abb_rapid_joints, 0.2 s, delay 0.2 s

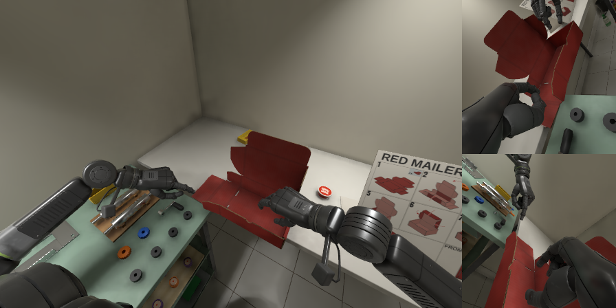R joints 47 35 -58 126 51 -50 0, 376 39 946, 26 36 -90, 23 88 42, 25, tips 15 19 125, 15 75 126, 6 43 74, -10 40 66, -22 39 59. L joints -28 58 33 122 94 -58 -49, 350 352 912, 28 -9 -95, -57 79 -24, 0, tips 34 -80 94, 29 -110 121, 6 -39 67, -10 -37 59, -22 -37 56. Torso joints 291. Base. Head 22 38. Camera 91 34 1391, 71 30 -64, 38 -93 -1
T_ROB_R: MoveAbsJ [46.7,35.3,-57.9,126.4,51.2,-49.5,0.4], vmax, fine, tool0;
T_ROB_R: g_MoveTo 25.2;
T_ROB_R: Set_thumb [14.7,19.0,124.5];
T_ROB_R: Set_index [15.3,74.9,125.7];
T_ROB_R: Set_middle [5.9,43.4,74.0];
T_ROB_R: Set_ring [-9.9,40.2,65.7];
T_ROB_R: Set_little [-21.7,39.2,59.2];
T_ROB_L: MoveAbsJ [-28.4,58.2,32.6,122.3,94.3,-58.1,-49.3], vmax, fine, tool0;
T_ROB_L: g_MoveTo 0.0;
T_ROB_L: Set_thumb [33.5,-79.7,93.9];
T_ROB_L: Set_index [28.7,-110.5,120.9];
T_ROB_L: Set_middle [5.6,-39.3,67.0];
T_ROB_L: Set_ring [-10.2,-37.4,59.2];
T_ROB_L: Set_little [-22.1,-37.5,56.0];
Set_torso [290.7];
Set_base [0.0,0.0,0.0];
Set_head [22.1,37.9];

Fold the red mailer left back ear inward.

T_ROB_R: MoveAbsJ [53.4,29.8,-62.1,122.1,49.4,-59.0,-0.8], vmax, fine, tool0;
T_ROB_R: g_MoveTo 27.5;
T_ROB_R: Set_thumb [14.9,16.8,124.5];
T_ROB_R: Set_index [15.3,75.9,125.7];
T_ROB_R: Set_middle [5.8,43.8,73.7];
T_ROB_R: Set_ring [-10.0,41.0,65.0];
T_ROB_R: Set_little [-21.0,38.9,58.4];
T_ROB_L: MoveAbsJ [-9.1,67.6,11.3,109.3,104.0,-57.3,-57.0], vmax, fine, tool0;
T_ROB_L: Set_thumb [32.4,-78.3,94.3];
T_ROB_L: Set_index [28.7,-110.1,121.1];
T_ROB_L: Set_middle [5.6,-40.1,64.3];
T_ROB_L: Set_ring [-10.3,-37.5,59.0];
T_ROB_L: Set_little [-22.1,-37.5,54.0];
